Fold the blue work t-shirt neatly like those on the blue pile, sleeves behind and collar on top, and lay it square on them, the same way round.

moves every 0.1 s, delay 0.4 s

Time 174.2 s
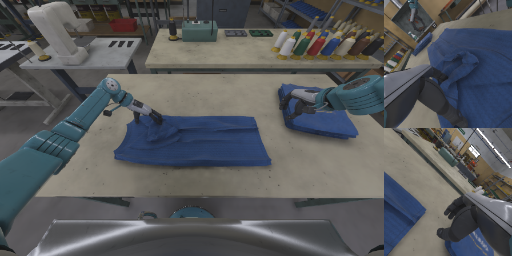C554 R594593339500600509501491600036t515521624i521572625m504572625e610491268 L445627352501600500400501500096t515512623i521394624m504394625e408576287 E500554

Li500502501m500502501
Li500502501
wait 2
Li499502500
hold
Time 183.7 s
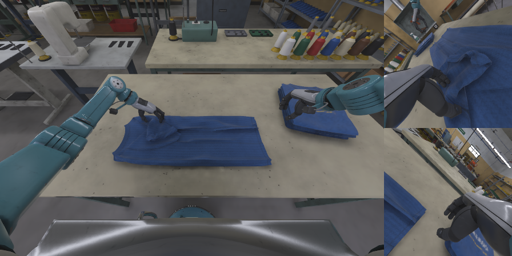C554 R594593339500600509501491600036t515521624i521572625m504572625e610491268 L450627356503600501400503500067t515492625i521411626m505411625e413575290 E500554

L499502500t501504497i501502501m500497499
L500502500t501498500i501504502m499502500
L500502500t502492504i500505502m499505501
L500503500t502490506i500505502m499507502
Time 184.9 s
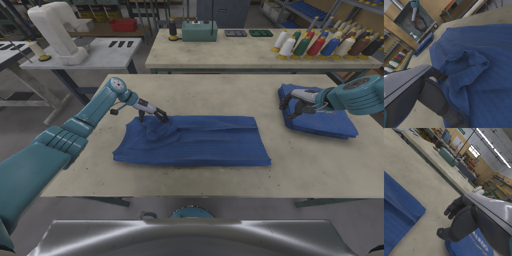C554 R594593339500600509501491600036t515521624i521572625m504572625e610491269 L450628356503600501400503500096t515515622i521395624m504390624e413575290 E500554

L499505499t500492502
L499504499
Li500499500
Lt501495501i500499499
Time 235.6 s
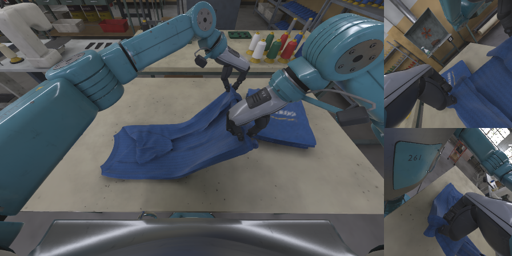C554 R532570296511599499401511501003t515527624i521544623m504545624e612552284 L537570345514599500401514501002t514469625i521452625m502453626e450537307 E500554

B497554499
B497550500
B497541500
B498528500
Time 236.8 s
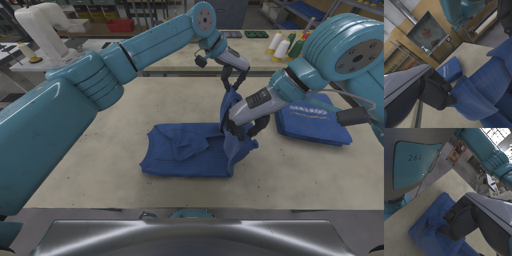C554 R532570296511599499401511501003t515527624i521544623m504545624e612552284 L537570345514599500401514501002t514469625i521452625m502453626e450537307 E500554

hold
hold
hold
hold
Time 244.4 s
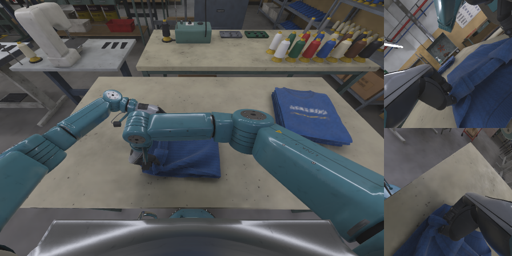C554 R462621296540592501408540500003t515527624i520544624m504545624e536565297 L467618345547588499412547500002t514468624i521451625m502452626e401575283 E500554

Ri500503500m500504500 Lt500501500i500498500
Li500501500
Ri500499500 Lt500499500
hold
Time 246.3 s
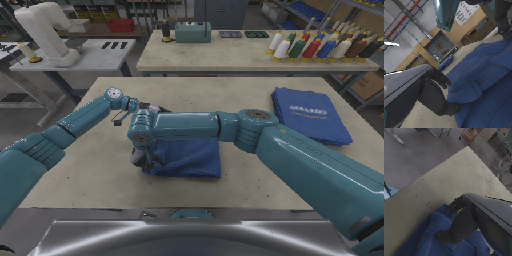C554 R463619296536593500407536500057t515511625i521583626m504583625e540566298 L468617345542591500409542500058t515489625i521416626m504417626e401574283 E500554

R508498500500500510500 L505499500500500510500
R507499501500500510500 L504499500500500510500
R507500501500500510500 L504500500500500510500e503489508
R506501501500500510500 L504501500500500509500e503490508
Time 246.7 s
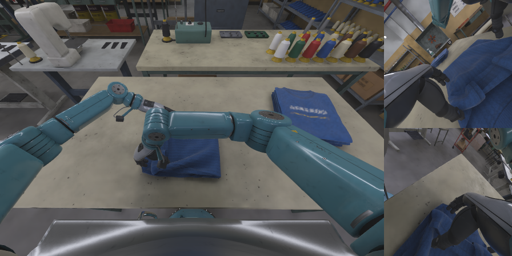C554 R466617296524597499403524501078t515500625i521593626m504593625e549568299 L469617345528596500404528501078t515500625i521407626m504407626e400570286 E500554

R506502501500500509500 L503501500500500507500e504493506
R505502501500500508500 L502502500500500506500
R503501501500500506500 L501501500500500505500
R502502500500500504500 L501501500500500504500
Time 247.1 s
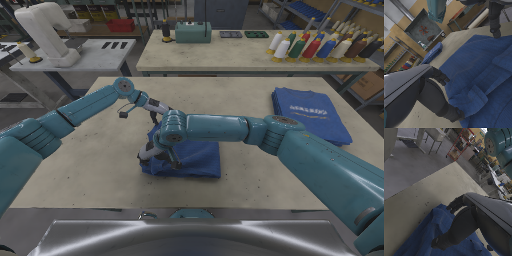C554 R469617296509600500400509501079t515500625i521593626m504593625e559572298 L471617345513599500401513501079t515500625i521407626m504407626e401566289 E500554

hold
R500501500500500501500
hold
hold
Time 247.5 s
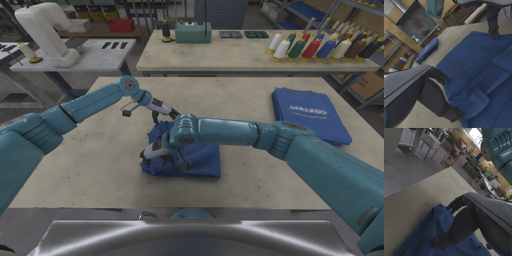C554 R470617297498600500400498501079t515500625i521593626m504593625e566575296 L471617345505600500400505501079t515500625i521407626m504407625e403564291 E500554

R499501502 L499501499
R498503504 L498503498
R495504506 L496505497
R493505507 L493506497
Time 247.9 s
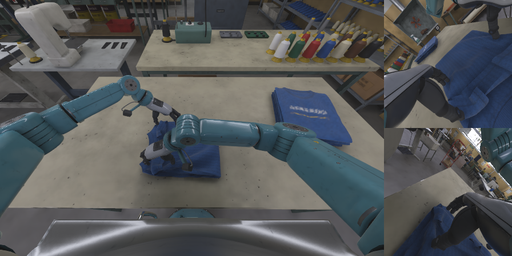C554 R470618297497600500400497501079t515500625i521593626m504593625e567576295 L471618345504600500400504501079t515500625i521407626m504407625e403563291 E500554

R491507506 L491506497
R490508504 L489507498
R488508502 L487508499
R486507501 L486508500
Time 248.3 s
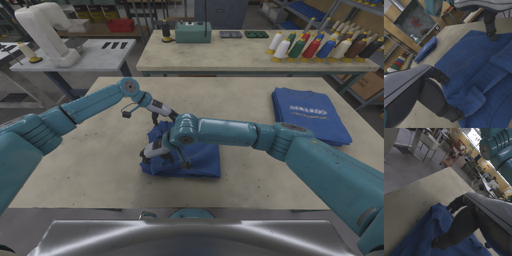C554 R469619299497600500400497501079t515500625i521593626m504593625e566576295 L470619344504600500400504501079t515500625i521407626m504407626e402564291 E500554

R485505500 L485505500
R484502500 L485502500
R484501500 L484501500
R484500500 L483501500
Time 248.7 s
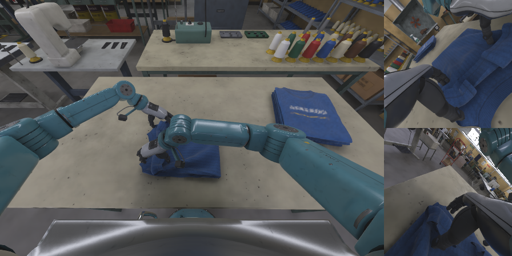C554 R464622300497600500400497500079t515500625i521593626m504593625e562577295 L465622343504600500400504501079t515500625i521406626m504407626e400565288 E500554

R484500500e485496501 L483501500
R484500500e485491504 L484501500
R484501501e485489505 L483501501m500501500
R483501501e484492502 L483501500
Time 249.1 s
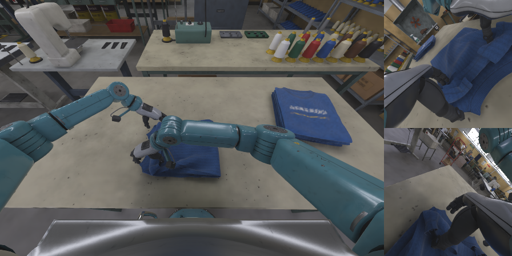C554 R457623300497600500400497501079t515500625i521593626m504593625e555577294 L458623343504600500400504501079t515500625i521406626m504406625e397565286 E500554

R482501500e483496498 L483501500
R483501500e483498497 L483501500
R484501500e484498496 L484501500
R486500500 L486500500
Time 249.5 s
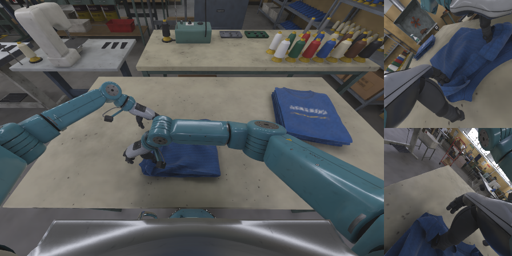C554 R450623300497600500400497501079t515500625i521593626m504593625e548574295 L451623343504600500400504501079t515500625i521406626m504406625e395565284 E500554

R487497499 L487497500
R489494500 L489494500
R491488501 L491489501
R494484500 L493484501
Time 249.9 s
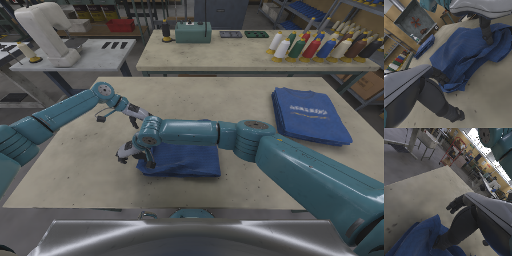C554 R443624300497600500400497501079t515500625i521593626m504593625e541573294 L444624343504600500400504501079t515500625i521406626m504407625e392564282 E500554

R497483500 L496483500
R499485500 L500485500
R500485500 L501486500e496491501
R501485500e502487507 L501485500
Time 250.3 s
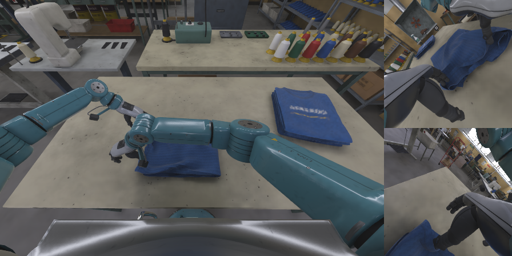C554 R439620300497600500400497501079t515500625i521593626m504593625e536571294 L440620343504600500400504501079t515500625i521406626m504407625e390563281 E500554

R502485500e503482509 L502485500
R503485500e504485508 L503484500
R504485500e505490506 L504485500
R505485501e506492505 L506485500
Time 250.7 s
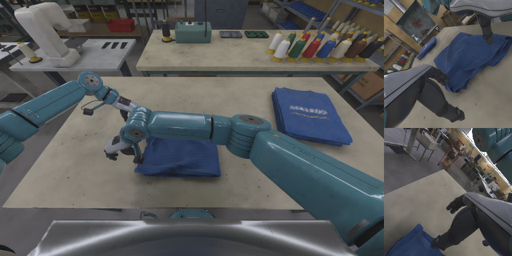C554 R438613300497600500400497501079t515500625i521593626m504593625e535568295 L439614343504600500400504501079t515500625i521406626m504407625e388559281 E500554

R506486500e507491506 L506486500
R507488500e507489506 L506488500
R506491500e506489505 L506491500
R504494500e505490504 L505494500
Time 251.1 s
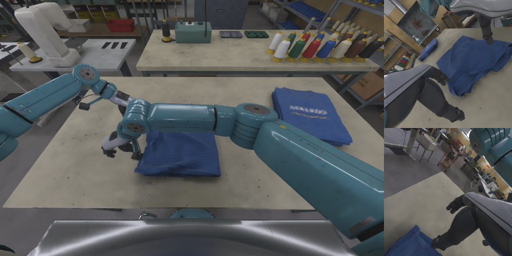C554 R440607300496600500400496501079t515500625i521593626m504593625e537562298 L441607343504600500400504501079t515500625i521406626m504407625e388557282 E500554

R502497499e503494503 L502497500
hold
R500500500
hold
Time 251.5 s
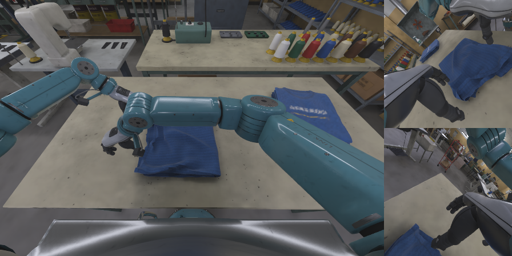C554 R442602300497600500400497501079t515500625i521593626m504593625e540558301 L443603343504600500400504501079t515500625i521406626m504407625e388555283 E500554

R501500500t500502500i500498500m500497500 L501500500t500498500i500501500m500503500
R505500501499502500500t500508500i500496500m500495500 L502500501500499500500t500493500i500507500m500505500
R509499502499505500500t500505500i500496500m500495500 L503499503t500491500i500509500m500505500
R515498504500508500500t500504500i500496500m500495500 L505499504500498501500t500496500i500503500m500505500
R520497505500510500500t500504500i500496500m500496500 L506498506500498501500t500497500i500503500m500504500
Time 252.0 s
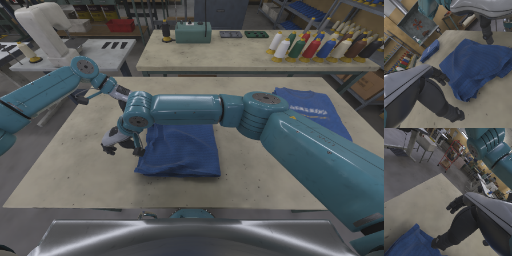C554 R443602300497600500400497501079t515500625i521593626m504593625e540556301 L444602343504600500400504501079t515500625i521406626m504407625e388555283 E500554

R525497506500513499500i500496500m500497500 L508498507500497501500t500498500m500501500
R528497507500515499500i500498500m500499500 L509497508500496501500t500488499i500508499m500503499
R529497508500516499500t500511500i500493500m500495500 L510498508500496500500t500501500i500499500m500501500
R529497508499516499500t500501500i500499500m500499500 L510498509500497500500t500491500i500506500m500505500
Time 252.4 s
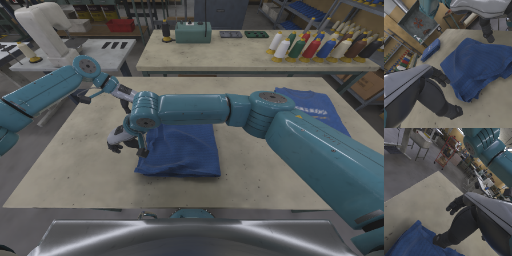C554 R448601301497600500400497509067t515506625i521588626m504587625e544556302 L445601344503600500400503498065t515493625i521413626m504413626e389554284 E500554

R528497508499516499500 L510498509500497501500t500504500i500498500m499500500
R527497509500516499500m500502500 L509498509500496501500t500503500m500499500
R526498509500516499500e519498500 L509498508500496501500m500498500
R525498508500516499500e517497500 L510498508500497501500
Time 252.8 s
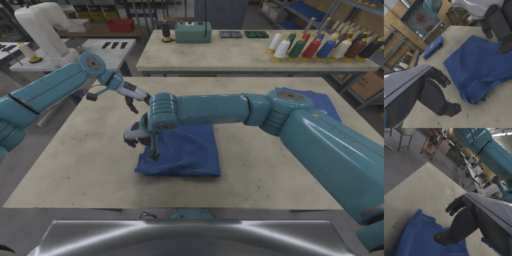C554 R459600304497600500405497531055t515513625i521583626m504583625e555557304 L449600348502600500400502493057t515488625i521417625m504416625e391554286 E500554

R524498508500516499500 L510499508500497501500
R524499508499516499500 L510500508500496501500
R523500508499516499500 L510499509500496501500
R522500509499516499500 L510499509500496501500
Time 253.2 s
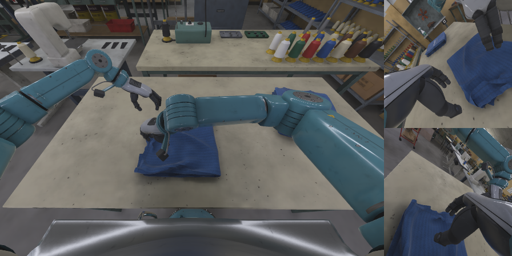C554 R471599308498600500415498553060t515510625i521584626m504584625e564557304 L453599352501600500401501488059t515490625i521416625m504416625e395554289 E500554

R522500510499516499500 L510500509500496501500
R522500511499516499500 L510500509500496501500
R523500512500516499500 L510500509500496501500
R523500512499516499500 L510500509500496501500
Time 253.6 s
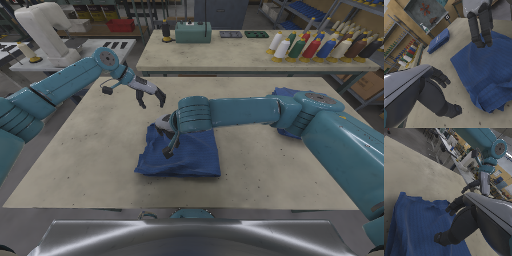C554 R481598311499600500430499572060t515510625i521584626m504584625e571557303 L457599355499600500401499483060t515490625i521416625m504416625e399553292 E500554

R522500513499517499500 L510500509500496501500
R521500513499516499500e508497499 L510500509500497501500
R520500513499516499500 L510500509500497501500
R519500512499516499500 L510500509500496501500
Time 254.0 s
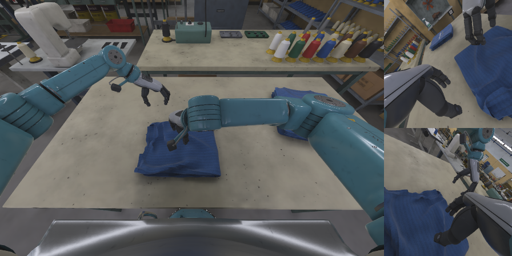C554 R491598316499600499449501586060t515510625i521584626m504584625e576558302 L462599359498600499403498477060t515490625i521416625m504416625e403553295 E500554

R517500512499516500500 L510500508500496502500
R516500511500516500500 L510500508500496502500
R514500510500516499500 L510500507500496501500
R511501508499516499500 L509500506500496501500
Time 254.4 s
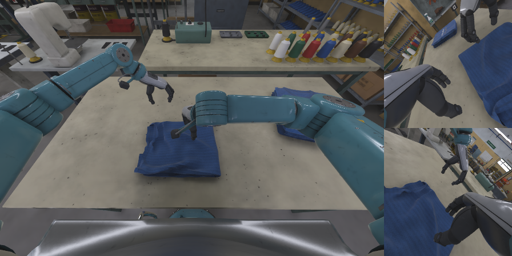C554 R500598322500600497472503596060t515510625i521584626m504584625e580558301 L466599363496600499404496472060t515490625i521416625m504416625e408552298 E500554

R508500506499516499500 L509500506500496501500
R506500505499516500500e492499502 L509500505500496501500
R505500503499516500500e493494504 L509500504499496501500
R504501503498516500500e493490505 L508500504499496501500
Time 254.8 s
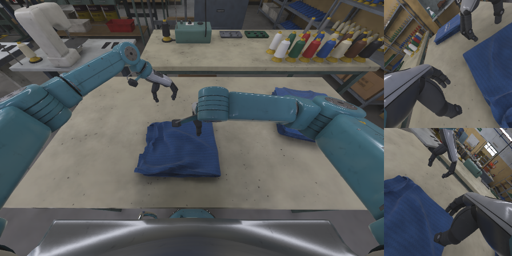C554 R506598326499600496495504600060t515510625i521584626m504584625e581558301 L470599366494600498406494466060t515490625i521416625m504416625e413551300 E500554

R504501503498516501500e493488505 L509501504500496501500
R504501503499516501500e494488505 L508501504500496501500
R504502502499516501500e493489504 L508501503500496501500
R504502502499516500500e492489504 L508501503499496501500
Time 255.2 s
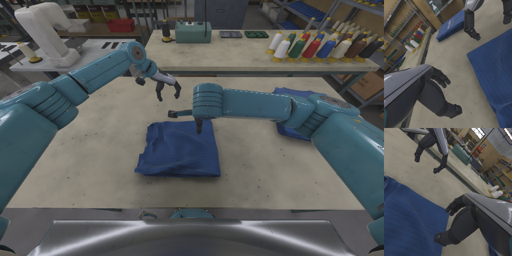C554 R509598328498600494519506598060t515510625i521584626m504584625e578558302 L474599368493600496408492461060t515490625i521416625m504416625e417550302 E500554

R503502502498516500500e492489504 L508502503499496501500
R502502502498516501500e492490504 L508503503500497502500
R503503502499516501500e493490503 L507502503500496502500
R503503501499516501500e493490503 L508501503500496501500
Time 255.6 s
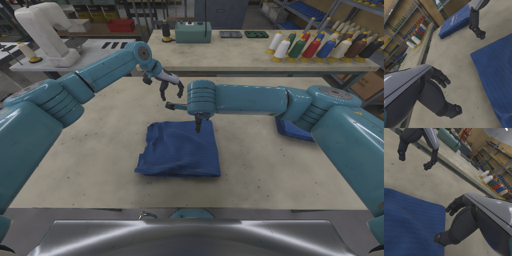C554 R511599329495600493542508590060t515510625i521584626m504584625e576553303 L477600370492600495411490455060t515490625i521416625m504416625e420550303 E500554

R502503501499516501500e492490503 L507501503500496501500
R501503501498516501500e491491503 L506503502499496501500
R501503501498514500500e492490502 L506502502499497501500
R501503500499511500500e493490502 L505502501500498501500
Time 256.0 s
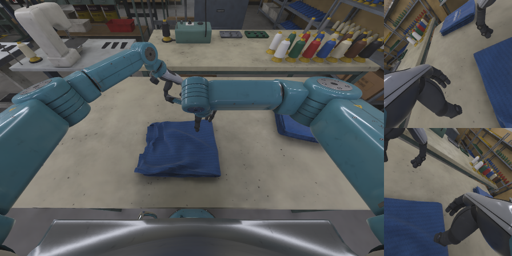C554 R512600330492599493562511577060t515510625i521584626m504584625e572549305 L481601371490599494414488450060t515490625i521416625m504416625e424549304 E500554

R500501500500509500500 L504501501500498500500
R500501500499506500500e497494501 L503501500500498500500
R500501500499503501500
L500500500
